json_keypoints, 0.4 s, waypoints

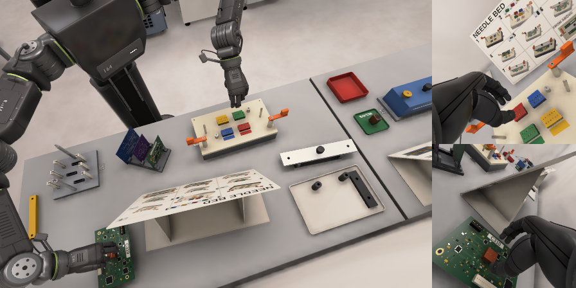R 558 -465 87, 0 0 -100, 48 88 0, 43, tips 12 11 104, 20 67 106, 5 67 105, -8 34 56, -18 33 50. L 539 139 192, 0 0 -100, -86 50 0, 16, tips 13 -25 104, 20 -54 106, 6 -54 105, -8 -34 56, -18 -32 50. Base. Camera 848 -222 794, -35 30 -89, 73 68 -7
{"right": {"points": [558.1, -465.2, 207.2, 542.5, -492.5, 87.1, 573.0, -436.9, 87.2], "thumb": [12.4, 11.5, 104.4], "index": [19.6, 67.4, 105.5], "middle": [5.2, 67.5, 105.3], "ring": [-8.4, 33.6, 55.6], "little": [-18.1, 32.9, 50.2]}, "left": {"points": [539.2, 138.6, 311.7, 523.7, 148.1, 191.7, 555.2, 129.8, 191.7], "thumb": [13.0, -24.9, 104.5], "index": [19.8, -53.9, 105.8], "middle": [5.6, -54.0, 105.0], "ring": [-8.5, -33.7, 55.6], "little": [-17.8, -32.4, 49.6]}, "base": [0.0, 0.0, 0.000]}

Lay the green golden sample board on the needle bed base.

{"right": {"points": [561.3, -464.2, 178.4, 548.9, -487.4, 58.5, 573.3, -441.9, 58.3], "thumb": [12.4, 17.5, 104.4], "index": [19.6, 60.6, 105.6], "middle": [5.2, 61.1, 105.3], "ring": [-8.5, 34.1, 55.8], "little": [-18.0, 32.9, 50.2]}, "left": {"points": [539.2, 138.7, 311.9, 523.7, 148.1, 191.8, 555.2, 129.8, 191.9], "thumb": [13.1, -24.8, 104.5], "index": [19.7, -53.9, 105.8], "middle": [5.7, -54.1, 105.1], "ring": [-8.6, -33.6, 55.2], "little": [-17.4, -32.5, 49.6]}, "base": [0.0, -0.1, 0.000]}
